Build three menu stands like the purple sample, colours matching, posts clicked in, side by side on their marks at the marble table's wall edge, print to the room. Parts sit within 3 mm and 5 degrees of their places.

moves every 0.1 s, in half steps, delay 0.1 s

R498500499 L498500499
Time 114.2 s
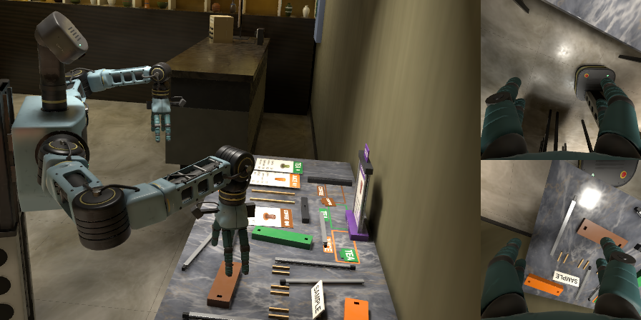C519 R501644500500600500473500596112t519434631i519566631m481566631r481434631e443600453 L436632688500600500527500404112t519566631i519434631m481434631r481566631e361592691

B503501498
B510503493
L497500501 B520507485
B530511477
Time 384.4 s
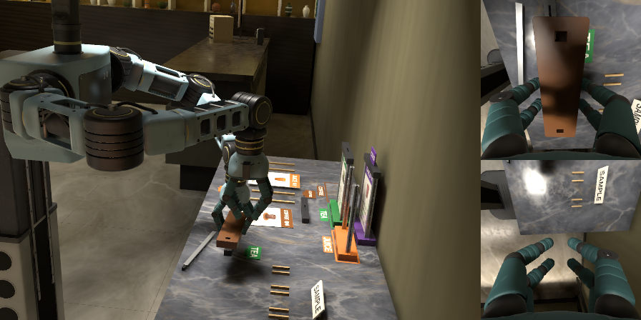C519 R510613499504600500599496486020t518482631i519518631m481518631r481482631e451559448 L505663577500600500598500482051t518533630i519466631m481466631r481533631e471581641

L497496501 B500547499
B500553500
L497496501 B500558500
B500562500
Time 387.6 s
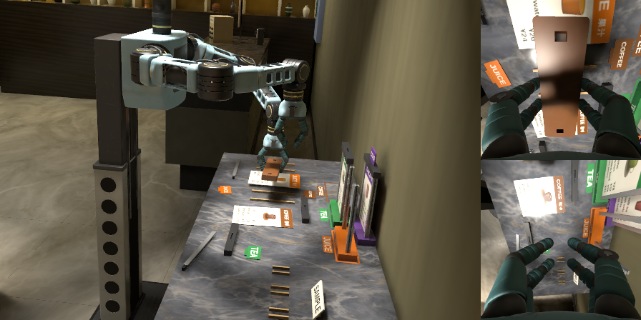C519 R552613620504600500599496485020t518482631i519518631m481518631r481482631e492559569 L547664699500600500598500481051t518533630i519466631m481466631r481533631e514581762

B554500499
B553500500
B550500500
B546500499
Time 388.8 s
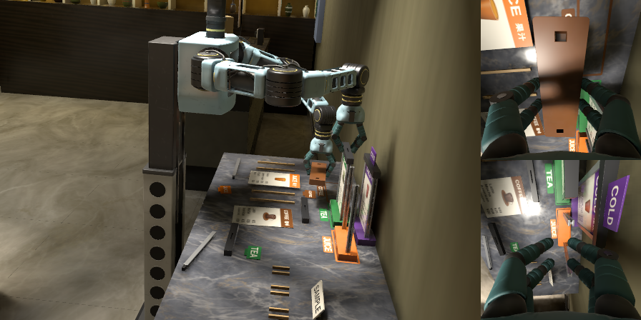C519 R589613615504600500599496485020t518482631i519518631m481518631r481482631e529558564 L584663694500600500598500481051t518533630i519466631m481466631r481533631e552581758

hold
hold
L499498502499486502500
L494498506498468503500
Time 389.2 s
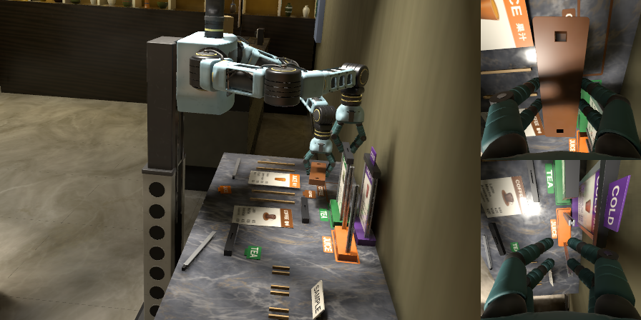C519 R590613615503600500599497485020t518482631i519518631m481518631r481482631e529559565 L585664693499600500598501482051t518533630i519466631m481466631r481533631e552581757

L487500511497448505500
L481502517496434507500
L477506521497424510500
L476508523497420510500
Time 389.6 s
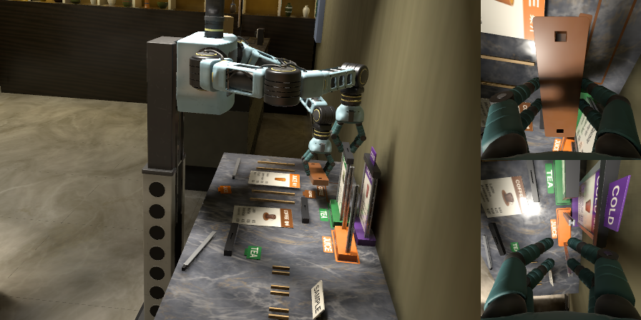C519 R589613615504600500599496485020t518482631i519518631m481518631r481482631e529559564 L582665696496600497599504513051t518533630i519466631m481466631r481533631e550583760

L476510526499418511500
L478510527501418510500t500476494r500463487
L480510528504418509500
L483510527504418509500e486504517
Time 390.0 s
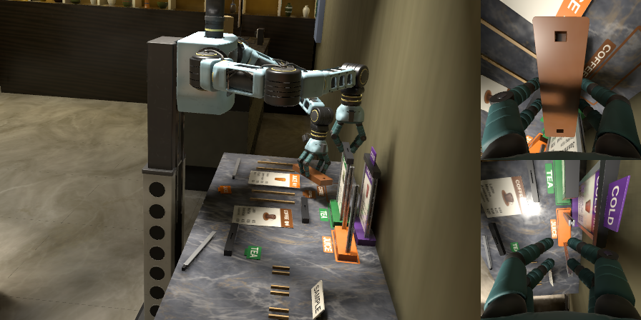C519 R589613615504600500599496485020t518482631i519518631m481518631r481482631e529559564 L579667700493600495583509555051t518533630i519466631m481466631r481533631e546585764

L487512527505418507500e487504515
L493510528506418506500e488504514
L498510529506420506500e489504512
L501508526507420504500e490504510
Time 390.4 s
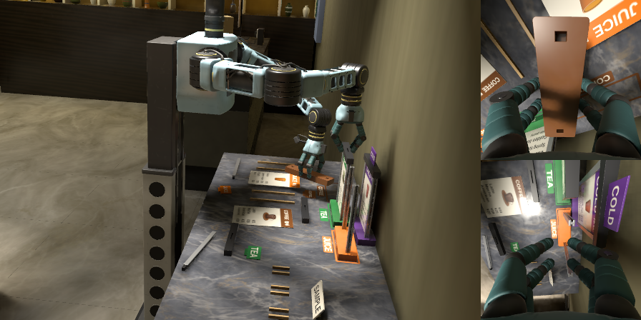C519 R589613615504600500599496485020t518482631i519518631m481518631r481482631e529559564 L578670704491599494551509585051t518533630i519466631m481466631r481533631e544585767

L506508526507418504500e492506507
L510506524507418504500e493506505
L511506525508418502500e494508503
L515506522508418502500e496504503
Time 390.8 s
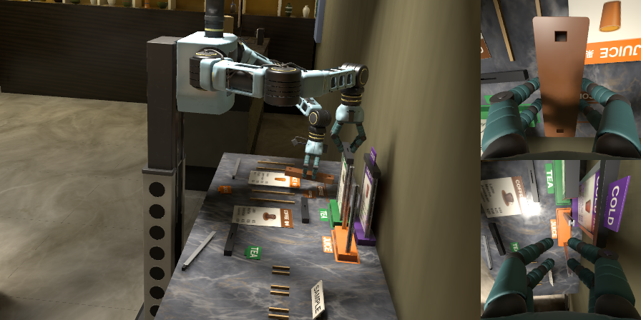C519 R589613615504600500599496485020t518482631i519518631m481518631r481482631e529558564 L579672708492599494509506599051t518533630i519466631m481466631r481533631e542586768

L516506520509418500500
L518506521507418499500
L519506520507418499500
L520506518507418499500
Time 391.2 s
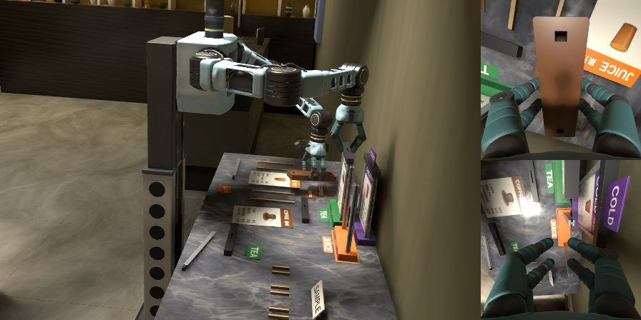C519 R589613615504600500599496485020t518482631i519518631m481518631r481482631e529559564 L583673711494600495466502594051t518533630i519466631m481466631r481533631e542587768

L519506515507418499500
L519506515508418498500
L517506514506418497500
L515504513506418497500
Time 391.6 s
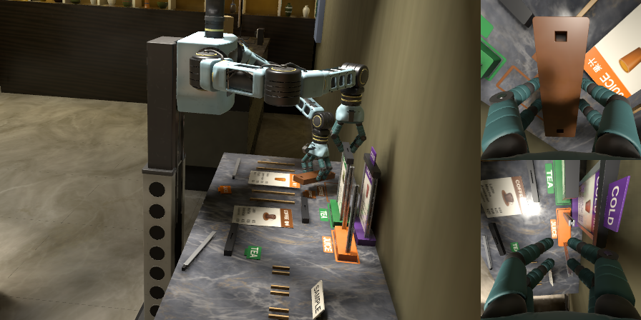C519 R589613615504600500599496485020t518482631i519518631m481518631r481482631e529559564 L586675714496600497428499570051t518533630i519466631m481466631r481533631e541589768

L513504510505418496500e501506494
L511504509505420496500e502506492
L506504506505430496500e502508492
L503504504504442497500e501506494
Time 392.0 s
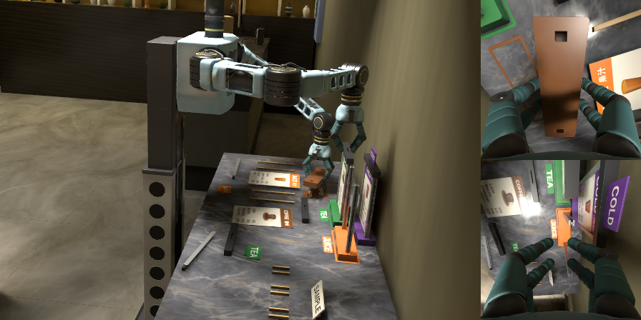C519 R589613615504600500599496485020t518482631i519518631m481518631r481482631e529558564 L588677715498600499406499533051t518533630i519466631m481466631r481533631e541590767

L501502503504458497500
L499500502501470498500
L499496502501482498500
hold
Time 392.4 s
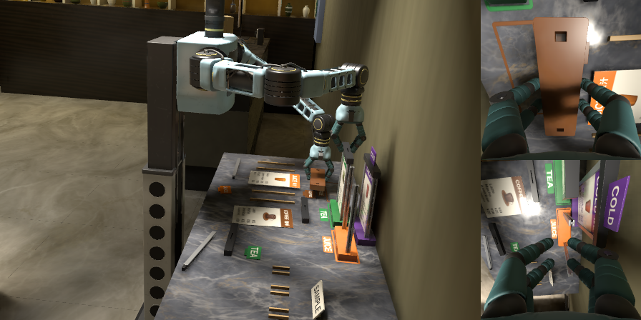C519 R589613615504600500599496485020t518482631i519518631m481518631r481482631e529558564 L589678716500600500401500514051t518533630i519466631m481466631r481533631e541591767

hold
hold
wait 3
L514500496500498500500
L532506493501498498500
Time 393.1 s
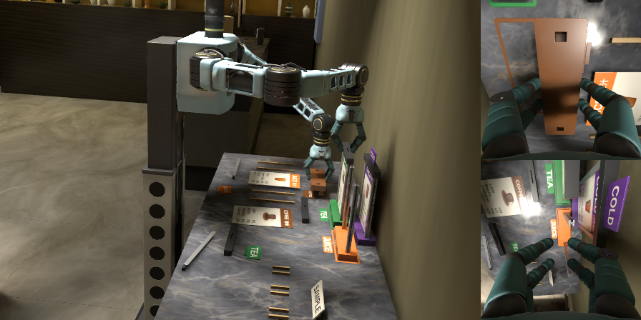C519 R589613615504600500599496485020t518482631i519518631m481518631r481482631e529558564 L589678716500600500401500512051t518533630i519466631m481466631r481533631e541591767

L548510488503498499500
L553512486
L556512486503498499500
L555512487
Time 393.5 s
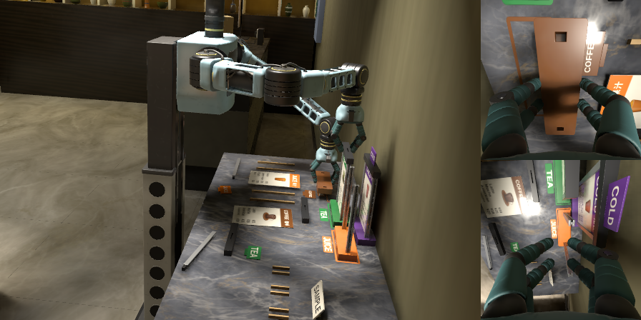C519 R589613615504600500599496485020t518482631i519518631m481518631r481482631e529558564 L597681714499600501401499511051t518533630i519466631m481466631r481533631e544593759

L555510487
L551512487502500497500
L537516491
L519520495
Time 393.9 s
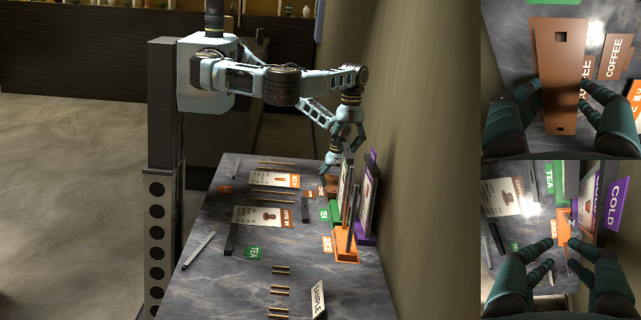C519 R589613615504600500599496485020t518482631i519518631m481518631r481482631e529558564 L606684712500600502401500511051t518533630i519466631m481466631r481533631e548595750

L505518498501500498500
L498514499
hold
hold
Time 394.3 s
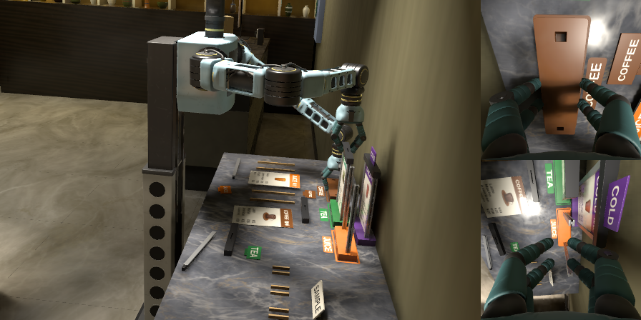C519 R589613615504600500599496485020t518482631i519518631m481518631r481482631e529558564 L607687712501600502401500511051t518533630i519466631m481466631r481533631e548596747

hold
hold
L498496499500500500500
hold
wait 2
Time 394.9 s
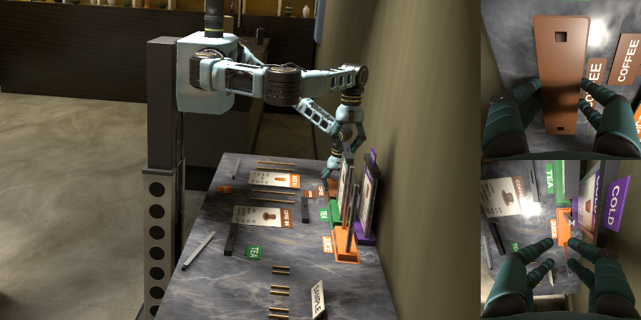C519 R589613615504600500599496485020t518482631i519518631m481518631r481482631e529558564 L607687712501600502401501511052t518533630i519465631m481465631r481534631e548596747

L497498501t500479495i500534489m500534489r500468490
Lt500491499i500515498m500515498r500486498
Lt500501500i500499500m500499500r500501500
Lt500503500i500497500m500497500r500503500
Lt500504500i500496500m500496500r500504500
Lt500508500i500492500m500492500r500508500
Lt500508500
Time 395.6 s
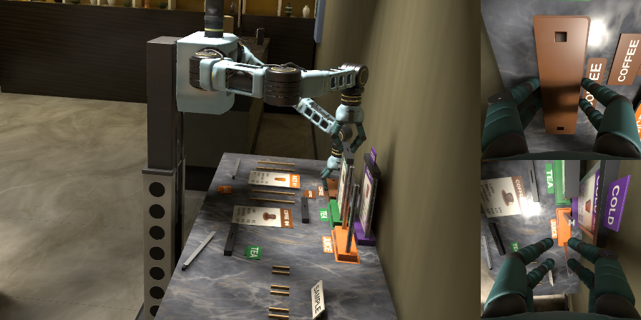C519 R589613615504600500599496485020t518482631i519518631m481518631r481482631e529558564 L607687712501600502401500511061t518538631i519461631m481461631r481538631e548596747

Lt500505500i500496500m500496500
Lr500502500
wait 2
L498494499
L498486499
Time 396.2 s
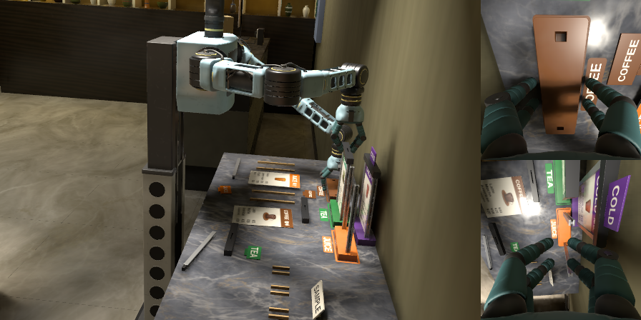C519 R589613615504600500599496485020t518482631i519518631m481518631r481482631e529558564 L607687712501600502401500511070t518543631i519457631m481457631r481543631e548596747

L498472499
L497462501
L497454501
L497452501
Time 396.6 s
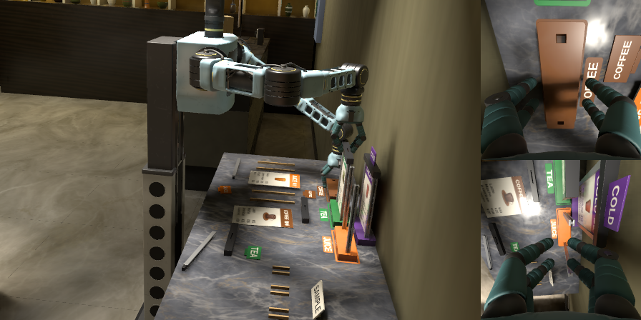C519 R589613615504600500599496485020t518482631i519518631m481518631r481482631e529558564 L607682712501600502401501511070t518543631i519457631m481457631r481543631e548595750

L498462499
L498476499
hold
hold
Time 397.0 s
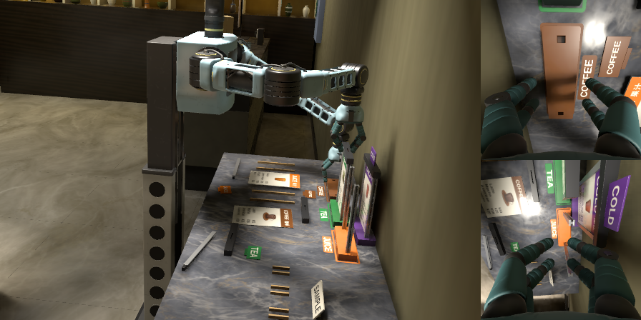C519 R589613615504600500599496485020t518482631i519518631m481518631r481482631e529558564 L607677712501600502401501511070t518543631i519457631m481457631r481543631e548593752

hold
L497498501
B495504500
B486511500
B474520500
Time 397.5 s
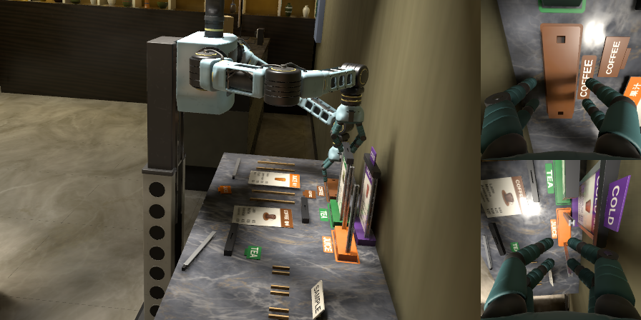C519 R589613616503600500599497485020t518482631i519518631m481518631r481482631e527558566 L606677712500600502401500511070t518543631i519457631m481457631r481543631e546593754

B464528500
B456535500
L494496506500500500500 B451539499
B450539499
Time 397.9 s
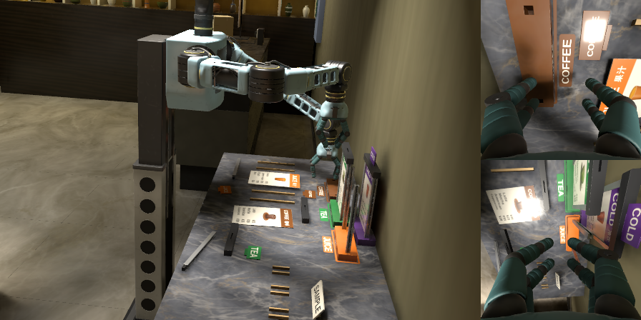C519 R574613630504600500599496485020t518482631i519518631m481518631r481482631e512558582 L592677727501600502401500511070t518543631i519457631m481457631r481543631e531593770

B453536499
B460531500
B469525500
B479516500
